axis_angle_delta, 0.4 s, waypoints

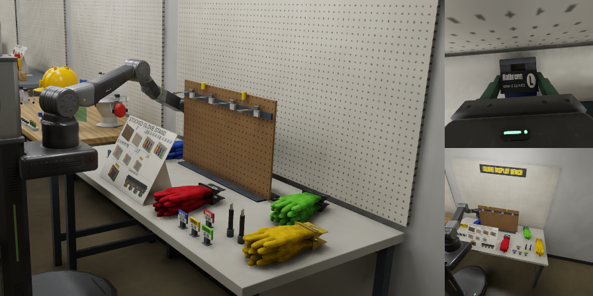R 851 167 53, 33 1 -94, 1 -100 -1, 74. Base. Camera -597 -2019 718, 57 78 -25, 81 -58 4

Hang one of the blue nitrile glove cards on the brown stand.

position: -0.7 0.0 4.7; rotation: 0.49 -0.60 -0.63 0.4; gripper: 7.1
base: 0.0 0.0 0.0
